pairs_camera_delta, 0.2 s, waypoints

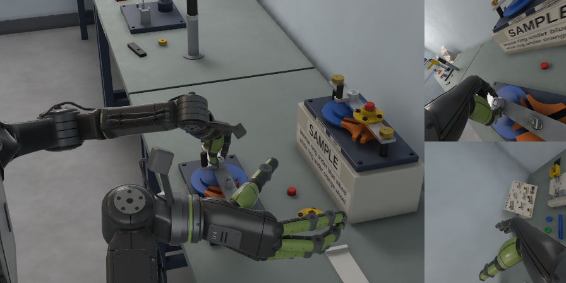R 115 65 899, 75 -39 53, 65 57 -50, 96, tips 15 -12 123, 21 106 124, 4 106 125, -13 107 122, -28 104 102. L 15 44 1664, -1 80 60, -43 54 -72, 11, tips 16 -30 124, 16 -66 125, 6 -45 63, -10 -43 56, -22 -42 51. Base. Camera 1027, -1 -84 -54

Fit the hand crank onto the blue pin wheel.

R: position x=+0 y=+0 z=+0 rotation rx=+0.0 ry=+0.0 rz=+0.0 | L: position x=+0 y=+3 z=+1 grip=-11 thumb thumb_x=+2 thumb_y=-19 thumb_z=-6 index index_x=+2 index_y=+21 index_z=-7 middle middle_x=+0 middle_y=+0 middle_z=+0 ring ring_x=+0 ring_y=+0 ring_z=+0 little little_x=+0 little_y=+0 little_z=+0 | base forward=+0 left=+0 turn_left=+0.0
